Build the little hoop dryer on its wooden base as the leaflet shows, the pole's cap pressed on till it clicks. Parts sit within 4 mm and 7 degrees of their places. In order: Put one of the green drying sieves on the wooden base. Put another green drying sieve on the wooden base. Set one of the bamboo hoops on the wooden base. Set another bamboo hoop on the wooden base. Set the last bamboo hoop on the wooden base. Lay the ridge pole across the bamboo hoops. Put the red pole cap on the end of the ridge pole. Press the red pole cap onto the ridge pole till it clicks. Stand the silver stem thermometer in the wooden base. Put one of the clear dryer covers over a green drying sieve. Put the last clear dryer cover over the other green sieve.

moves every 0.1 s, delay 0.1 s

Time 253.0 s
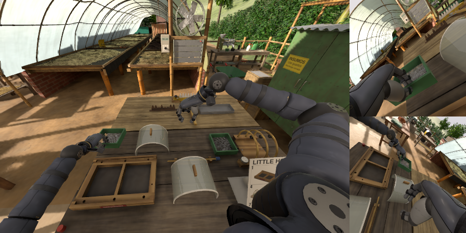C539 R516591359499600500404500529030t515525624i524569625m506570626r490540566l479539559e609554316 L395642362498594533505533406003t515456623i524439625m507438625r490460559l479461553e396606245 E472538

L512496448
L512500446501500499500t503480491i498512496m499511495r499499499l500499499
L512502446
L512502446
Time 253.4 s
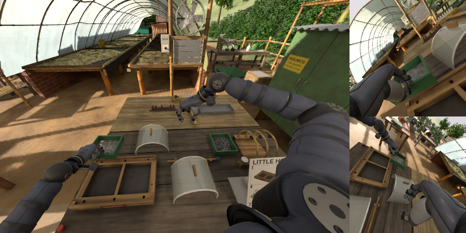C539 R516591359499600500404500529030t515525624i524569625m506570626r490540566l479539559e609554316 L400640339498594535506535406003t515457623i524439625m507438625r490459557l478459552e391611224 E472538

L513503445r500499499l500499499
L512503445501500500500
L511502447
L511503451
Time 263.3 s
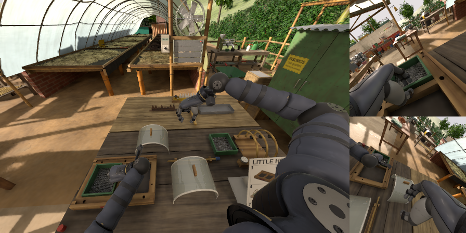C539 R516591359499600500404500529030t515525624i524569625m506570626r490540566l479539559e608554316 L425661325470595514595528510016t516464622i523433626m506433625r490460561l478460555e435627246 E472538

R501501501i500501500m500499499 L501501500t499517503m500502500r500500502l500500502
R507506505500504499500t500504500i500499500m500497499r500500499 L501493500t499517503i500501500r500500502
R514512511499508499500t500500501m500499500r499500500 L500483500t499511502i500501500r500500503l501501502
R523519516498511499500t500502500m500499500 L497474497499503500500t500493499i499503499m500503499r500500501l501501501
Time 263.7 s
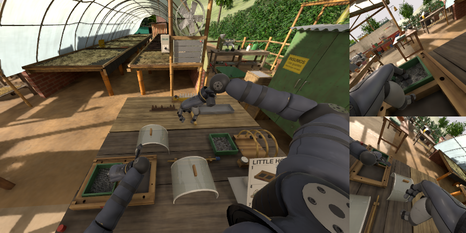C539 R518593360500600499406500533027t515527624i524569625m506568625r490540566l479539559e609554316 L425658325471595514596528510029t515479625i524436626m506436625r490460564l478460558e435626246 E472538

R530524519498514498500t500499500i500501500m500501500 L494471493498508499500t501484497i499504498m500504498r500499498l501500498
R533527521498516498500t500499500i500500501 L489471487498513499500t500495500i500498500m500499500r500500501l500500501
R533527522498517498500i500499500 L487470482497516498500t500501501m500496501e466498481
R533528522498518498500i500499500 L486469481497518498500
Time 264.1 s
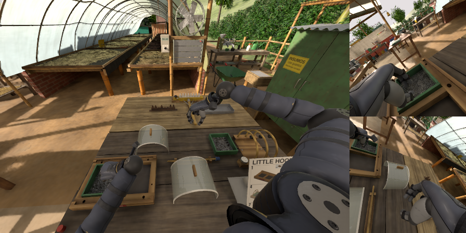C539 R531604369502600496415504552028t515526624i524569626m506568625r490540566l479539559e613556311 L422646321474595515596527495018t515470624i523437625m506437624r490460565l479461559e427626243 E472538

R533528523499518498500 L485468482497518499500i500498500e472498479
R534528524499517498500 L486469482496518499500e483502478
R535528523498517498500t500501500 L487469483496518498500i500499500m500499500e484500480
R535528523498517498500m500499500 L486469483497518498500
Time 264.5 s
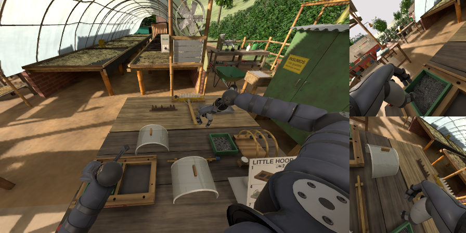C539 R546616379503600492432508573028t515526624i524568625m506569625r490540566l479539559e615557308 L416632313481597516592523467023t515472625i524434625m506434625r490460566l478461560e415626234 E472538

R534529523498517498500 L485469482497518499500t500501500i500499500
R533528523498517498500 L485469482497518499500
R534528523498517497500m500501500 L485469482497517498500i500499500m500499500
R534528523498517497500i500499500m500499500 L486469483497517498500t500501500
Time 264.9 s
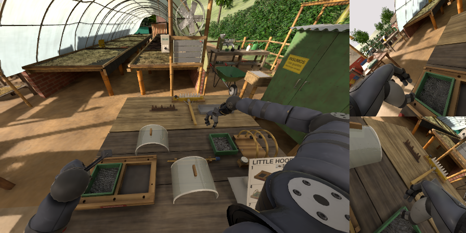C539 R561629389503599487453513587027t515526624i524568625m506568625r490540566l479539559e614558309 L410618306488598516580519443025t515473625i524433625m506433625r490460566l478461560e405622226 E472538

R534528523498517498500 L486469483497518498500t500501500i500499500m500499500
R535528523499517498500 L486469483496518498500
R534528522499517498500t500501500m500501500 L486469482496518498500t500501500i500499500m500499500e475480490
R531527522498516498500m500500501e484508516 L486469483497518498500e469473485
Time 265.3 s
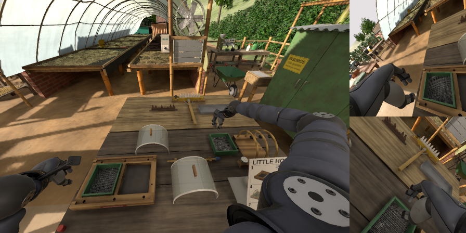C539 R576641399502599483478517596026t515526624i524567625m506567625r490540566l479539559e610561314 L404604298495599513562514422027t515474624i524432625m506432625r490460566l478461560e395616221 E472538

R527525519498514498500e483508517 L486470483497518498500t500501500i500499500m500499500e466465479
R517521513500509498500m500499500 L485472481496518498500e467461472
R507519504500504499500 L484475479496518498500e471460465
R502510500 L483482476497518499500e479466457
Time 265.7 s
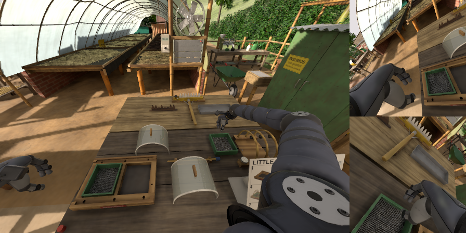C539 R586652405501598480495520598025t515527624i524567625m506567625r490540566l479539559e604565320 L398592290500600509538508408028t515475624i524431625m506431625r490460566l478461560e381602212 E472538

L482490474497518499500
L481501473497518500500
L481510475497518501500
R499500501 L484518479497517501500
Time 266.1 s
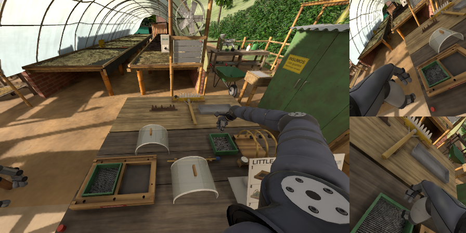C539 R587653405501598481495519598025t515527624i524567625m506567625r490540566l479539559e603566321 L390589279501600504512504401029t515475624i524431625m506431625r490460566l478461560e376591194 E472538

L487523483497516501500
L491521488497513501500
L494515492498509501500
L497508496
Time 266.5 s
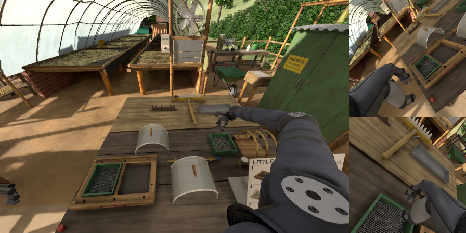C539 R586653406501598481495519598025t515527624i524567625m506567625r490540566l479539559e603566321 L385597272500600500490500400029t515475624i524431625m506431625r490460566l478461560e380594184 E472538

hold
hold
hold
R499508499
R499516499
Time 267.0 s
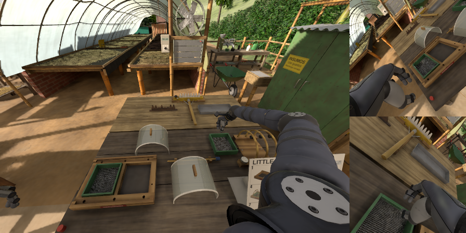C539 R586653406501598481495519598025t515527624i524567625m506567625r490540566l479539559e603566321 L384599271500600500488500401029t515475624i524431625m506431625r490460566l478461560e381595182 E472538

R499519499
R500518500t500504500i500496500m500496500 L500500500
R500517500t500505500m500495500
R500514499i500495500m500495500
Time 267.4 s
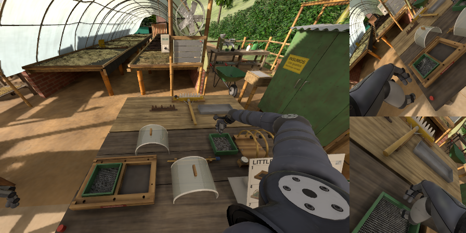C539 R586661405501598480495520598023t515528624i524566625m506566625r490540566l479539559e600570322 L384599271500600500489500401029t515475624i524431625m506431625r490460566l478461560e381595182 E472538

R500508499t499504500i500495500m500495500
Rt499504500i500495500m500495500
Rt500504500i500495500m500495500
Rt500499500i500495500m500495500
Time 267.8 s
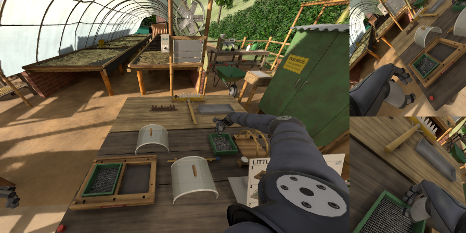C539 R586665405501598481495519598011t515533625i524560625m506559625r490540566l479539559e599572323 L384599271500600500489500401029t515475624i524431625m506431625r490460566l478461560e381595182 E472538

Ri500495500m500495500
Ri500494500m500500499
Rt501506499i499498499m500498499
Rt502516495i498496497m500494497r500501498l500500499
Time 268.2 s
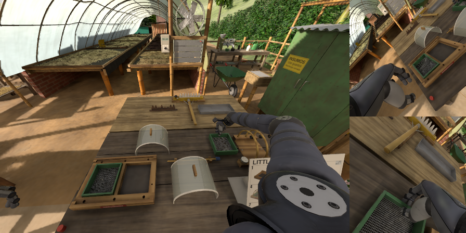C539 R586665405501598481495519598007t515532625i524554626m506554625r490540566l479539559e599572323 L384599271500600500489500401029t515475624i524431625m506431625r490460566l478461560e381595182 E472538

Rt502524491i498492495m499490495r500500497l500500497
Rt502525490i498489495m499489494l501500497
Rt502523491r500500497
Rr500500497l501501498
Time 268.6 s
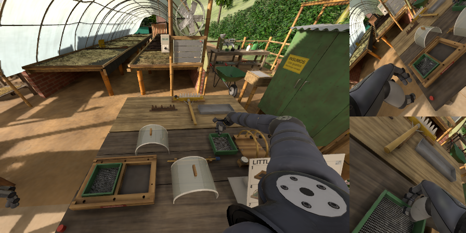C539 R586665405501598481495519598003t515536624i524554625m506554624r490540563l479539557e599572323 L384599271500600500489500401029t515475624i524431625m506431625r490460566l478461560e381595182 E472538

R500498500l500500498
R500488500i497490496r500500497l500500498
R498478499l500500498
R488472495r500501497l500501498
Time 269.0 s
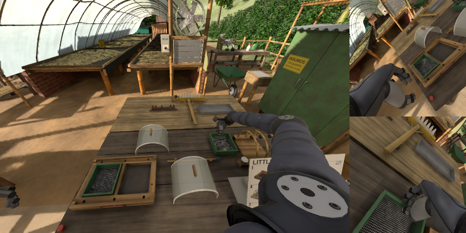C539 R586661405501598481495519598003t515535624i523554625m507554624r490540560l479540554e600571322 L384599271500600500489500401029t515475624i524431625m506431625r490460566l478461560e381595182 E472538

R478469490
R468467486
R462466483499500500500r500501499l500501498
R459466482
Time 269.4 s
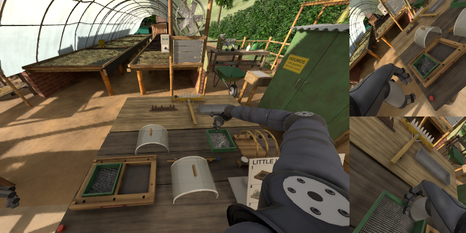C539 R575648401501598481495519598003t515535624i523554625m507554624r490541558l478541552e605564319 L384599271500600500489500401029t515475624i524431625m506431625r490460566l478461560e381595182 E472538

R459466482e503488499
R460466483r500501499
R459467484
R457472486
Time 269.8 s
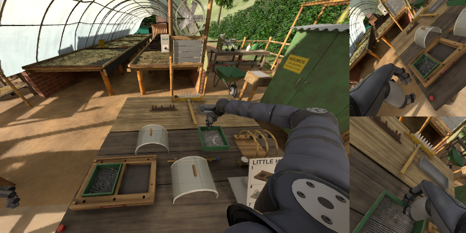C539 R557633393501598481496519598003t515535624i523554625m507554624r490542556l478541551e607559317 L384599271500600500489500401029t515475624i524431625m506431625r490460566l478461560e381595182 E472538

R455476489
R453482493498499500500
R450487497
R448492500
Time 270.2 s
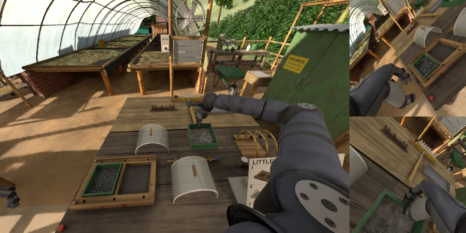C539 R537624389501598480495520598003t515535624i523554625m507554624r490542556l478541551e602559322 L384599271500600500489500401029t515475624i524431625m506431625r490460566l478461560e381595183 E472538

R447497501e463500525
R448499498499500500500e463499522
R449499492i499491496m499489494r500501500e464499519
R452500484e468499515
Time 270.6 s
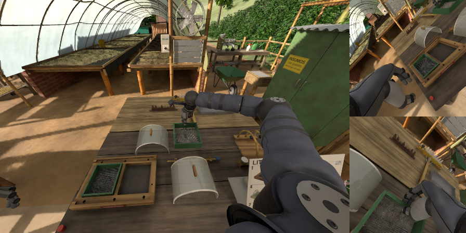C539 R515623388501598479495521598003t515535624i523554625m507554624r490542556l478541551e587559332 L384599271500600500489500401029t515475624i524431625m506431625r490460566l478461560e381595182 E472538

R455500478
R457499471i498493497m497488494
R459499465499500500500
R460500463
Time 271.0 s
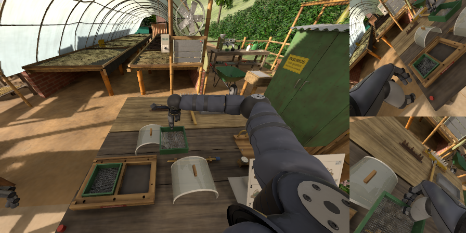C539 R495622378501598479495521598003t515535624i524553624m506554624r490543556l478541551e574559338 L384599271500600500489500401029t515475624i524431625m506431625r490460566l478461560e381595182 E472538

R459500463e470502507
R459502464e466501506
R460505466499500500500t502524490i498491497m501490495e463502505 Le501503501
R460511469e461507503
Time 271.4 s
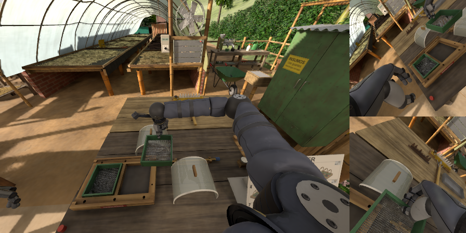C539 R477624362501598479495522598003t515535624i524554625m505553624r490543556l478541551e560561341 L384600271500600500489500401029t515475624i524431625m506431625r490460566l478461560e381596182 E472538

R460517472e460510501
R459523477499499500500
R461529480
R462530482
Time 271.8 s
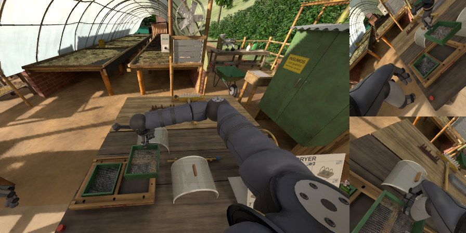C539 R459631351502597478494522597003t515535624i524553625m507553625r490543556l478541551e542564342 L384598271500600500489500401029t515475624i524431625m506431625r490460566l478461560e381595183 E472538

R466530484
R478526490
R491521496
R498511499
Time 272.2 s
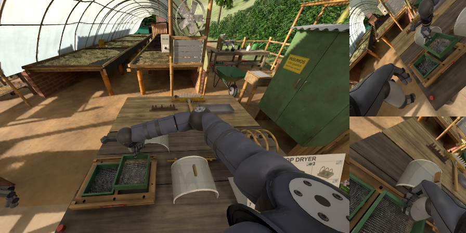C539 R447644345502597477494523597003t515535624i524553625m507553625r490543556l478541551e528572338 L385598271500600500489500401029t515475624i524431625m506431625r490460566l478461560e381595183 E472538

R500503500t501524490i498492497m498489494e498500499
Re499497500
hold
hold
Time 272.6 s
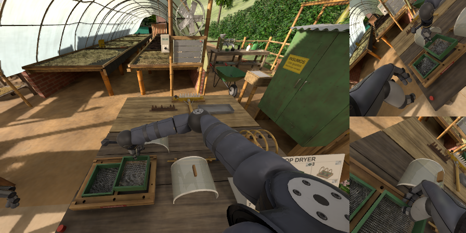C539 R446646345502597478494522597003t515535624i524554625m504553624r490543556l478541551e526574337 L384599271500600500489500401029t515475624i524431625m506431625r490460566l478461560e381596183 E472538

hold
R501509500498499502500
R501518501497498503500
R500519501498497502500
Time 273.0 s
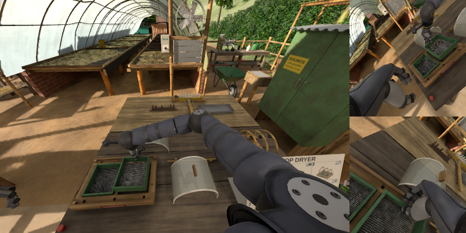C539 R447649345500597476493524597003t515535624i524554625m504553624r490543556l478541551e527575337 L384599271500600500489500401029t515475624i524431625m506431625r490460566l478461560e381596183 E472538

R499516500499498502500
R500514499
R501513499
R500514499501500500500
